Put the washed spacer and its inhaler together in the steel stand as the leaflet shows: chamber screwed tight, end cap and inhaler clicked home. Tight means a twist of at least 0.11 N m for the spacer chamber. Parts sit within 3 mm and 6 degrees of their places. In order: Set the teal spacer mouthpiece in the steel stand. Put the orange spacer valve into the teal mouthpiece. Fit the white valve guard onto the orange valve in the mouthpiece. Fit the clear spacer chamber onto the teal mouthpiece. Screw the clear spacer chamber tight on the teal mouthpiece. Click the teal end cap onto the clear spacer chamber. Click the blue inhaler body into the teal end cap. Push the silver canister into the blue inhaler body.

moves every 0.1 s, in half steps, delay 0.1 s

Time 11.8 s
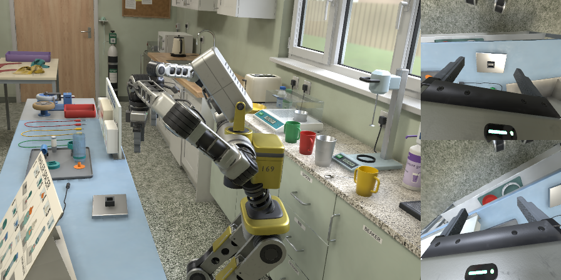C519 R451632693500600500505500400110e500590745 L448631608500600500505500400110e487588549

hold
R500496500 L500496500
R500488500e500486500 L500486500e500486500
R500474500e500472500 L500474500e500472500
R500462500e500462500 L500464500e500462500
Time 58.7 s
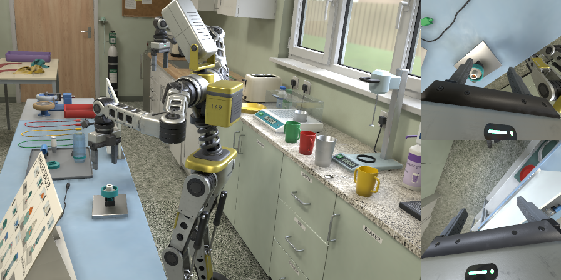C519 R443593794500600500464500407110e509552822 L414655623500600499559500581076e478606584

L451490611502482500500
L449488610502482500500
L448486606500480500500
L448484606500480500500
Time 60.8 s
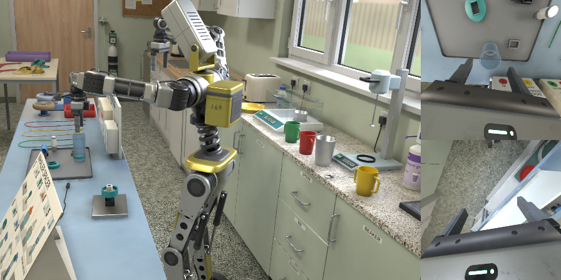C519 R443593794500600500464500407110e509552822 L367650707500600500486500599076e402585644

L498510499
L498522499
L497536497
L497546497
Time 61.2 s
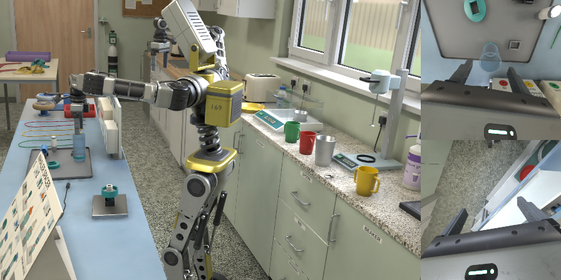C519 R443593794500600500464500407110e509552822 L367653707500600500486500599076e402587644

L500550498
L500544500
L500534500
L500522500
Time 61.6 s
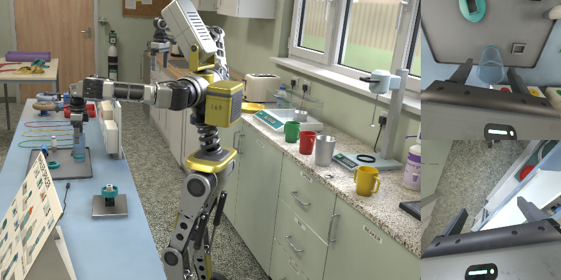C519 R443593794500600500464500407110e509552822 L367663706500600500486500599076e401591645

L500512500
hold
hold
L500498500500500500473
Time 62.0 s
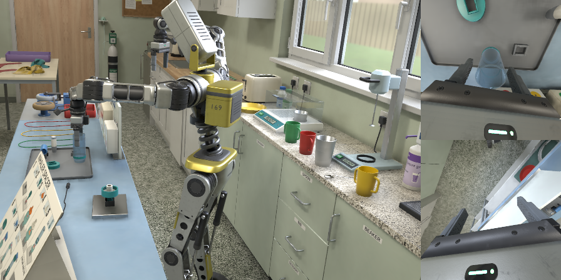C519 R443593794500600500464500407110e509552822 L367666706500600500486500599076e401593645

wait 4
L500500500500500500496
hold
hold
L500492500
L501480498
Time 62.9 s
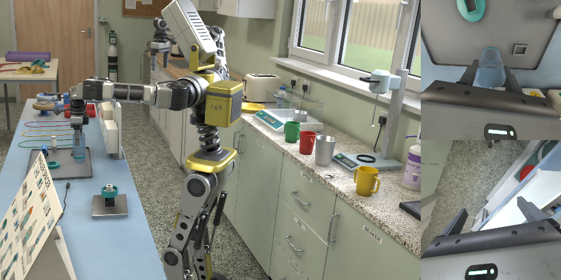C519 R443593794500600500464500407110e509552822 L367665706500600500486500599053e401593645

L504466491500496500500
L509460479500492500500
L520464456500482500500
L530472431500472500500
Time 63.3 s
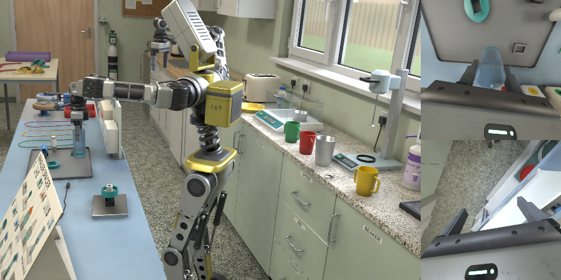C519 R443593794500600500464500407110e509552822 L368659704500600500483500599053e402590642

L539484408500464498500
L546492394500458498500e547492398
L549492389500452500500e559494397
L549490389500448500500
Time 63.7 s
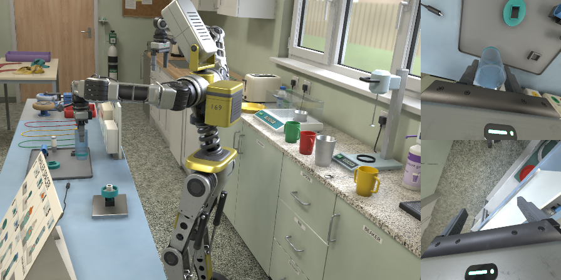C519 R443593794500600500464500407110e509552822 L376655685500600500458500591053e410587622

L547486390500446498500
L545482390500444498500
L543478392500440498500
L542474397500436498500
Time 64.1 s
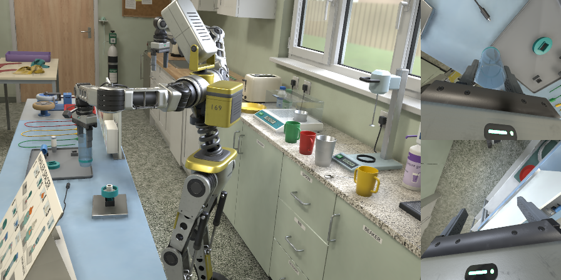C519 R443593794500600500464500407110e509552821 L387652660500600501425499566053e428590601

L541470401498434499500
L540466405498432499500
L540466412500432498500
L540468420500432498500
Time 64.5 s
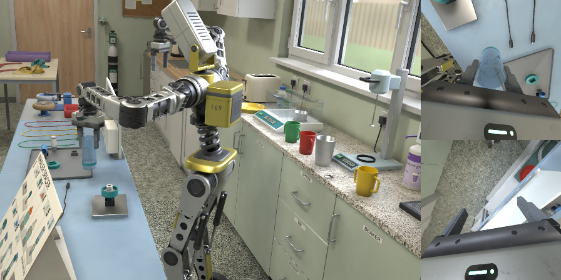C519 R443593794500600500464500407110e509552821 L397645639500600500402500521053e448598588

L543472423498432499500
L549478424500434498500
L554488427500438500500e586510491
L557498430500444500500e595488493
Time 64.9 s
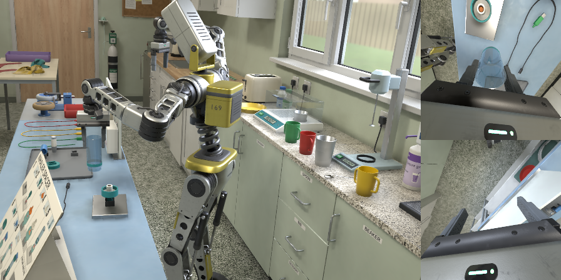C519 R443593794500600500464500407110e509552821 L407639622500600501405500470053e465606585

L550504442500458498500e580484499
L539506457498472499500e561488504
L522506474498486500500e540484503
L511506487e523484501
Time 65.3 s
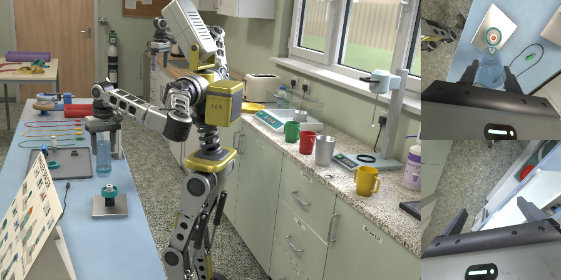C519 R443593794500600500464500407110e509551822 L418640609500600500420500440053e483603585

Le506496500
L500498500500500500500
L500500500
hold
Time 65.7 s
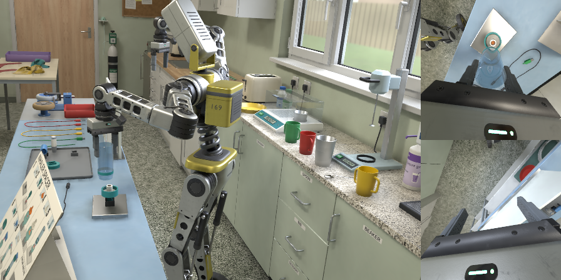C519 R443593794500600500464500407110e509552822 L419640607500600500421500439053e486602585

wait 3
L503500495
L510502489e515488502
L516504480e526476504
L518508475e534472506
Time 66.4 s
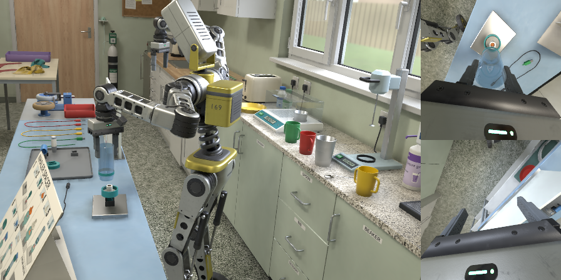C519 R443593794500600500464500407110e509552822 L421641605500600500421500439053e488601585

L518512479e526478506
L513516486e520484505
L506520492
L501522498
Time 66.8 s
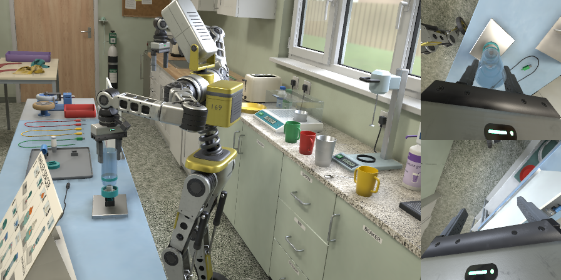C519 R443593794500600500464500407110e509552822 L424644601500600500421500439053e494596586

L500522500
L500520500
L500516500
L500510500
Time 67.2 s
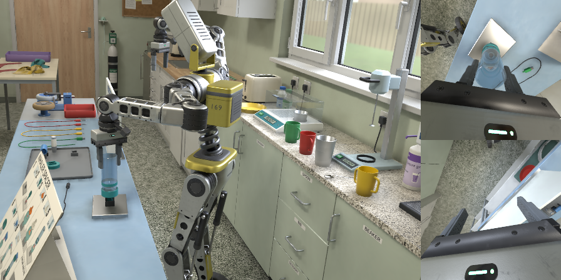C519 R443593794500600500464500407110e509552822 L424649601500600500421500439053e495596586

L500504500500500500505
hold
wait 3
L500502500500518500500
L500502500500540500500
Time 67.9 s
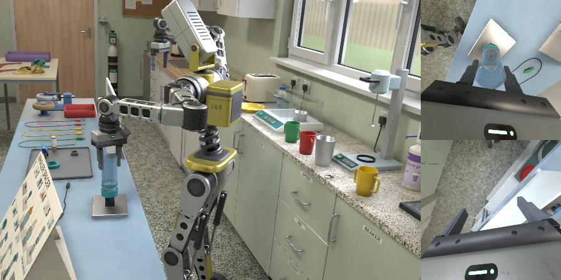C519 R443593794500600500464500407110e509552822 L424649601500600500421500439053e495596586

L500504500500566500500e498506499
L500504500500588500500
L500504500502598500500e498502499
L500504500502598500500
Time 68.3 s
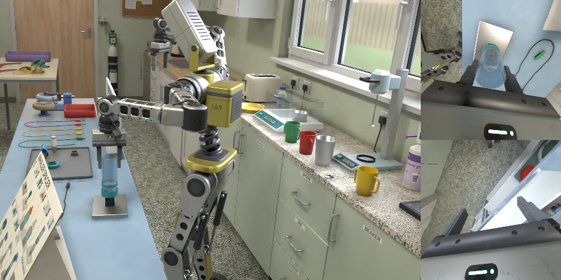C519 R443593794500600500464500407110e509552822 L424649601500600500402500481053e495596586

L500504500500598500500e498502499
L500502500500600500500
L500502500502600500500e498504499
L500504500502598500500
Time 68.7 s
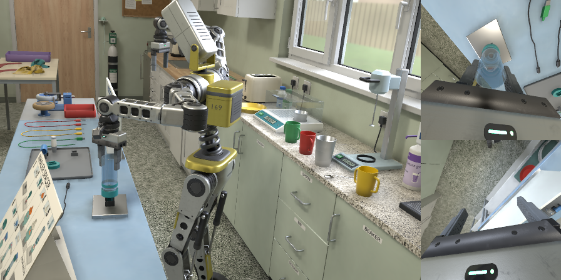C519 R443593794500600500464500407110e509552822 L424649601500600500415500553053e495596586

L500504502500598500500e498502499
L500502502500600500500
L500502500502600500500e498502499
L502502500502598500500
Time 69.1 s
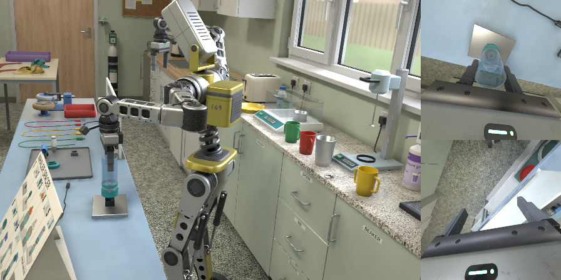C519 R443593794500600500464500407110e509552822 L424649601500600500475500597053e494596586

L502502501500596500500e498504499
L502504501500598500500
L500504500501598498500e495502497
L500502500501598498500
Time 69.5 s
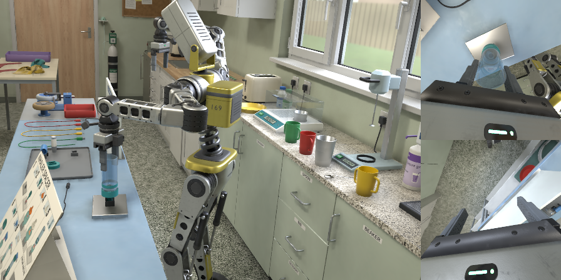C519 R443593794500600500464500407110e509552821 L424649601500600500548500588053e495596586

L502502500500598498500e497502497
L502502500500598500500
L502502500500598498500e498500499
L502502500500598498500
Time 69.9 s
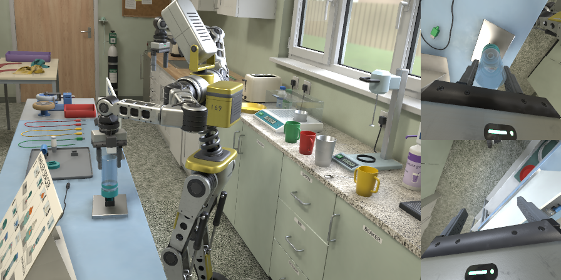C519 R443593794500600500464500407110e509552821 L424650601500600500595500532053e495597586

Re500500502 L502502500500598498500e498502500
L502502500500598498500
L501502498500598498500e498502500
L501502498500596498500
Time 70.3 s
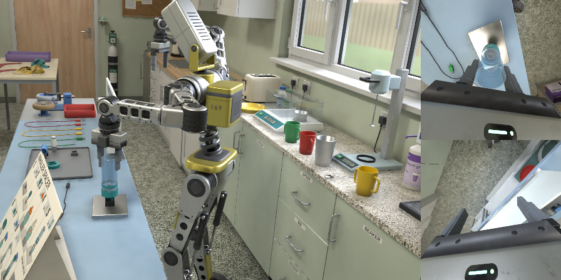C519 R443593794500600500464500407110e509552822 L424650602500600500591500459053e495597586

L501502498500596498500e496498499
L502502500500594498500
L500502500500576498500e496502501
L500502500500552498500
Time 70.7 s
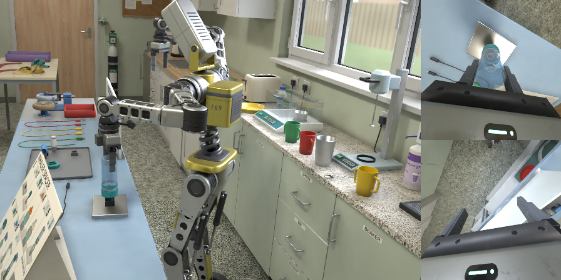C519 R443593794500600500464500407110e509552822 L424650601500600500540500408053e495597586

L500502498500526500500
L501502498500508500500
hold
L500502500
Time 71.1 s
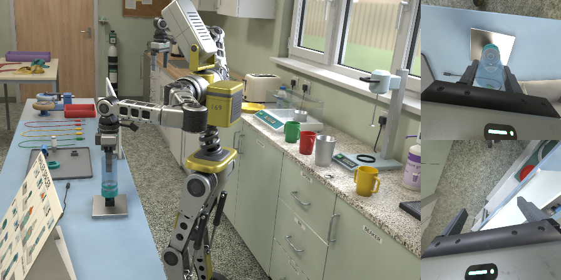C519 R443593794500600500464500407110e509552822 L424650601500600501516501401053e495597586

L500502500500500498512
hold
hold
hold
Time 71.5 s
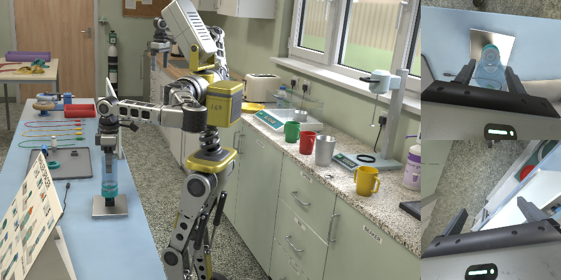C519 R443593794500600500464500407110e509552822 L424650601501600501516500401065e495597586

L500500500498494500500
L500500500498478500500
L500500500500458500500
L500500500500428500500e500502502
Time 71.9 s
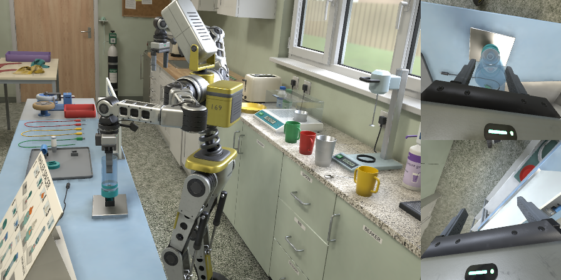C519 R443593794500600500464500407110e509552822 L424650601501600500523499403065e494597586

L500500500500404500500
L500500502500394502500e500504502
L500500502498392500500
L500500500498392500500e498502500
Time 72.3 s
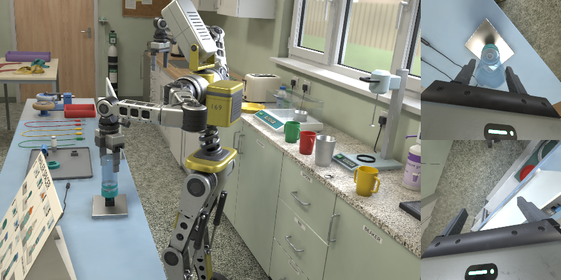C519 R443593794500600500464500407110e509552822 L424650601500600500578500438065e495597586

L498500500500392500500
L500500500500392502500e500504502
L500500500498392500500
L500500500500392500500e500502500
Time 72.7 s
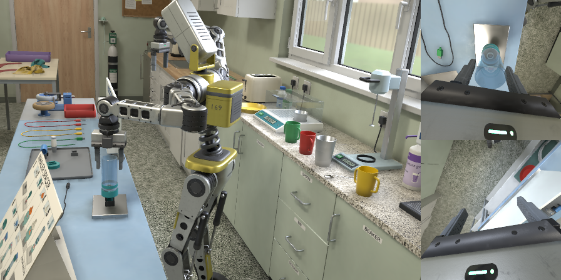C519 R443593794500600500464500407110e509552822 L424650601500600500599500515065e495597586

L498500500500392500500
L500500500498392500500e500502500
L500500500498392500500
L500500500500392500500e502504500
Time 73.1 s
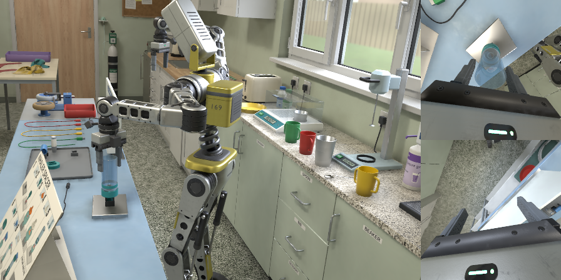C519 R443593794500600500464500407110e509552822 L424650601501600499556500583065e494597586

L498500500500392500500
L498500500498392500500e498498499
L500500500498394500500
L500500500498394500500e500502502
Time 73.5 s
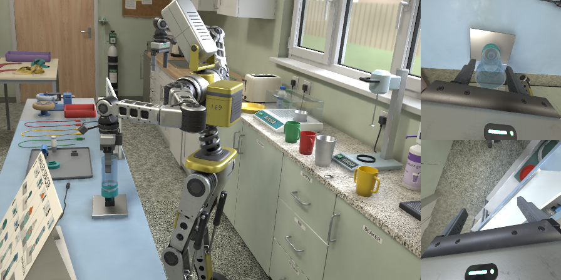C519 R443593794500600500464500407110e509552822 L424650601501600499476501597065e494597586

L500500498498392500500
L500500498500392500500e499504502
L500500500500392500500
L500500500498392500500e502500501
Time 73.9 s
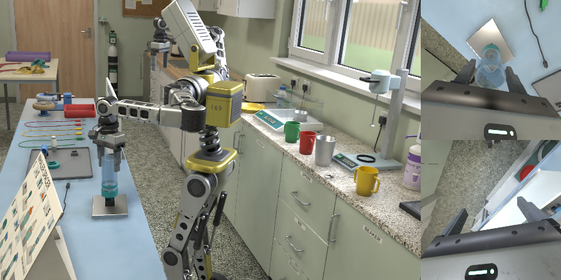C519 R443593794500600500464500407110e509552822 L424650601501600499413502549065e494597586

L500500500498396500500
L500500500500418500500e502500500
L502500500500444500485
L500500500500470500500
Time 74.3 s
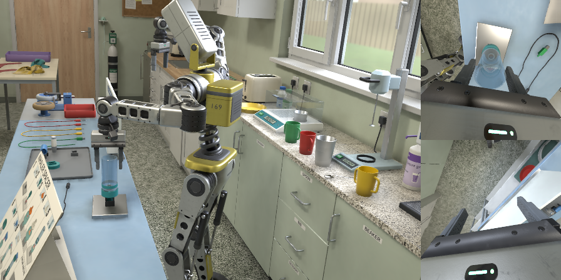C519 R443594794500600500464500407110e509552822 L424650601501600500403501477065e494597586

hold
L500500500
hold
L500500500500500500495
hold
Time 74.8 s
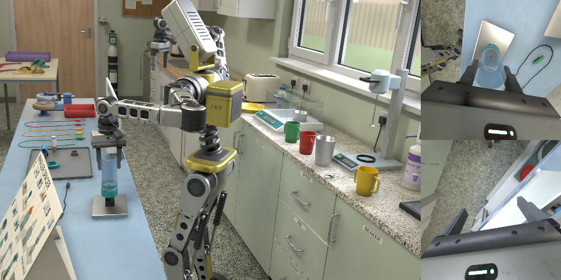C519 R443593794500600500464500407110e509552822 L424650601501600500407501464053e494596586

hold
L500500500500520500500
L500500500500542500500e500504500
L500500502500568500500
L500500502500590500500e502504501
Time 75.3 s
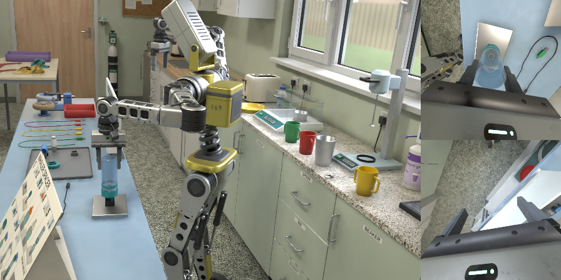C519 R443593794500600500464500407110e509552822 L424650601501600499401501486053e494597586

L500500502500598500500
L500500502500600500500e504502501
L502500501500600500500
L502500500502600500500e504500501
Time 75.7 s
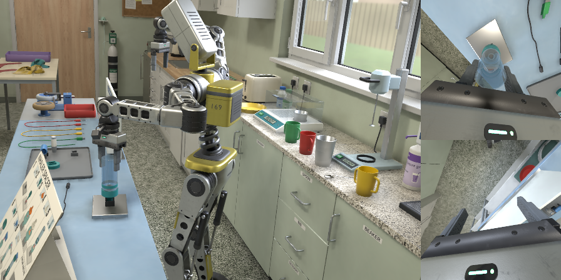C519 R443593794500600500464500407110e509552822 L424650601500600498418501557053e494597586

L502500500501600498500
L502500501500596498500e504502501
L502500501500572500500
L502500500500546500500
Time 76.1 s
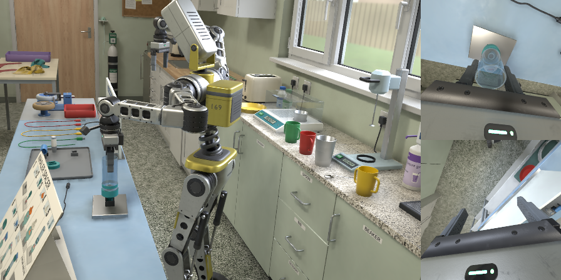C519 R443593794500600500464500407110e509552822 L424650602499600498470501595053e495597586

L500500500500534498500
L500500500500534498500
L502500500500534498500e502506500
L502500500500536500500
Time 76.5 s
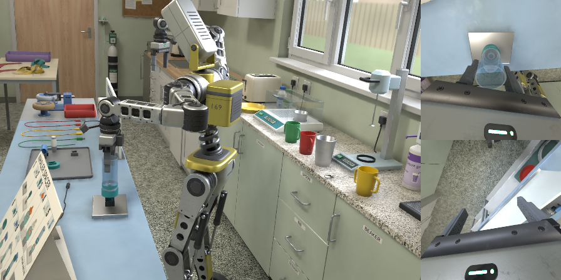C519 R443593794500600500464500407110e509552822 L424650602499600499504501600053e495596587

L502500500500560500500
L502500500500586498500e500498500
L502500500500598498500
L502500500500596498500e498502500
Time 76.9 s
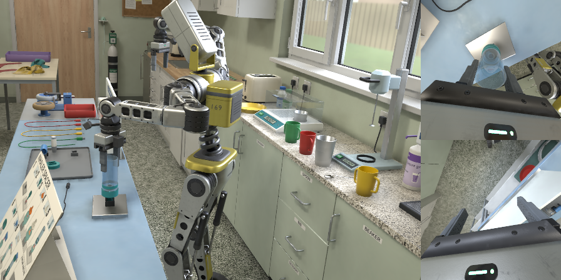C519 R443593794500600500464500407110e509552822 L424650601498600499554502584053e496597587

L502500500500572498500
L502500500500546500500
L502500500500536500500
L500500500500534498500
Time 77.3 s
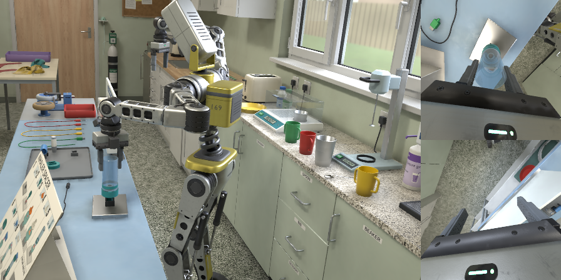C519 R443593794500600500464500407110e509552822 L424651601497600500587502549053e497597587

L500500500500532498500
L500500500500536498500e498502500
L502500500500562498500
L501500498500588498500e496502499
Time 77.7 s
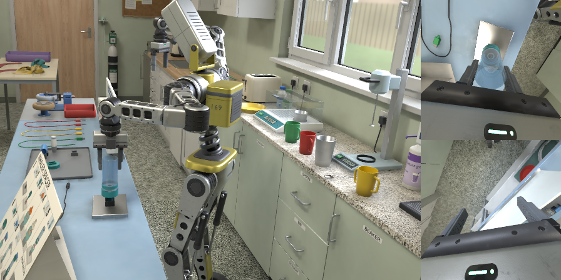C519 R443593794500600500464500407110e509552822 L424651601498600500598502521053e496597587

L501500498500598498500
L500500500500594498500e496506499
L500500500500576498500
L502500500500554498500
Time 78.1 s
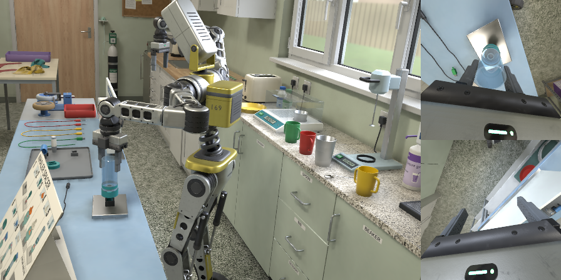C519 R443593794500600500464500407110e509552822 L424651601499600501588502453053e496597587

L502500500500540500500
L502500500500534500500
L500500500500532498500
L500500500500532498500
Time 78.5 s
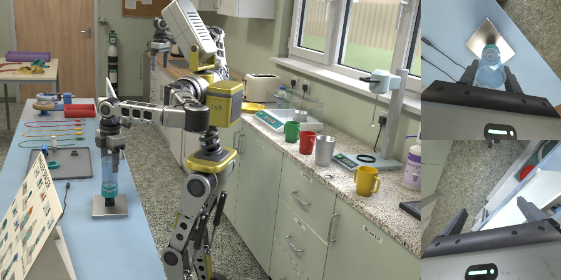C519 R443593794500600500464500407110e509552822 L424651601498600501569502428053e496597587

L500500500500532498500e496504501
L500500500500532498500
L500500500500532498500
L502500500500530500500
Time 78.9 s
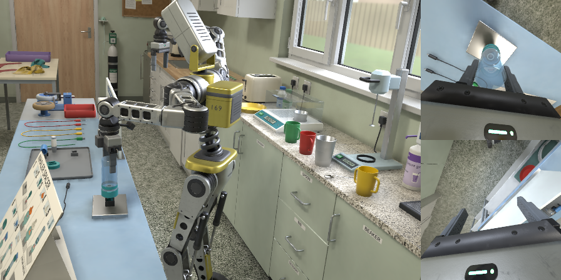C519 R443593794500600500464500407110e509553822 L424651601499600501552502415053e495597587

L500500500500526500500
L500500500500496500500
hold
hold
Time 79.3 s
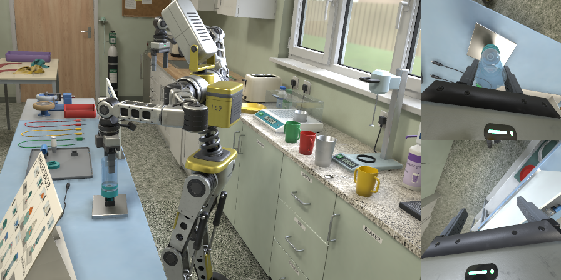C519 R443593794500600500464500407110e509552821 L424651601500600502544502410053e495596587

hold
hold
L500500500500494500500
L500500500500488500500
L500500500500480500500
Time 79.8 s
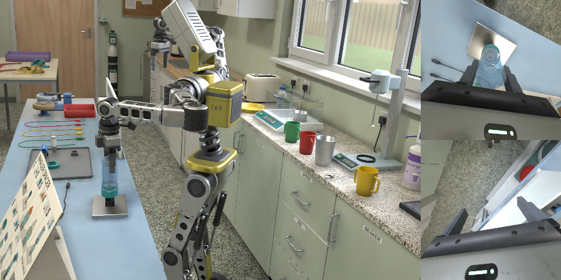C519 R443593794500600500464500407110e509552821 L424651601500600502546502411053e495596587

L500500500500476500500e500506498
L500500500500478500500
L500500500500484500515
hold
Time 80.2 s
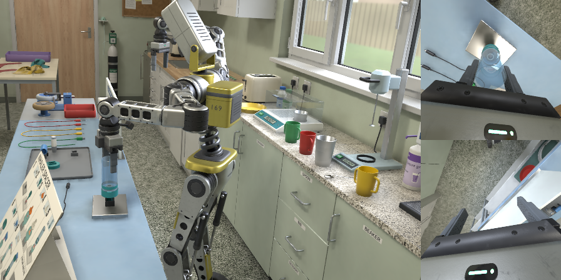C519 R443593794500600500464500407110e509552821 L424651601499600501559502420053e495597587

L500500500500498500500
hold
L500498500
L500492500
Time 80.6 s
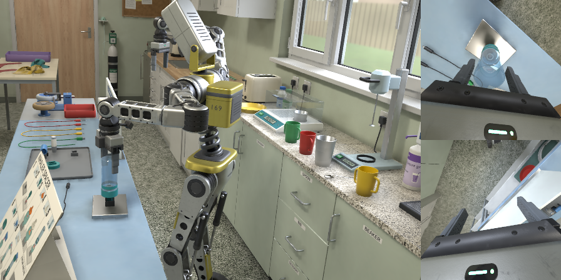C519 R443593794500600500464500407110e509552821 L424651601499600501562501422068e496597587

L500482500
L500464502
L497448503
L487440514
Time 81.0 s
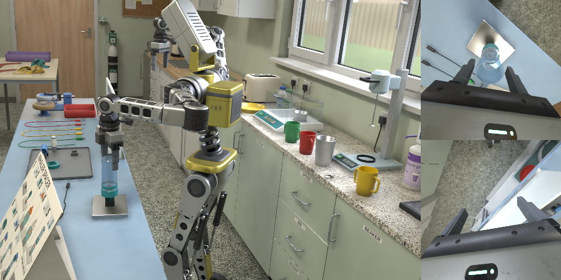C519 R443593794500600500464500407110e509552821 L424646601499600501562501422068e495596587

L474440527500498500514
L456454546500494500500
L441472562500494500500
L432494575500494500500
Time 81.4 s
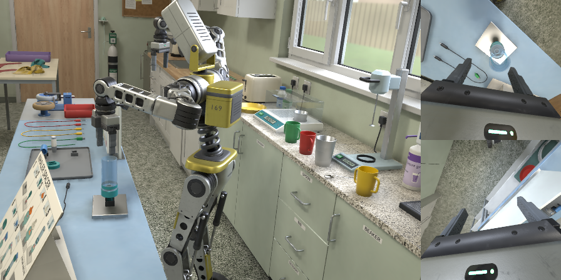C519 R443593794500600500464500407110e509552821 L418634607499600501564502423082e486594585

L429512581500494498500
L428522584500496500500
L428530584500496502500
L428536584500496500500
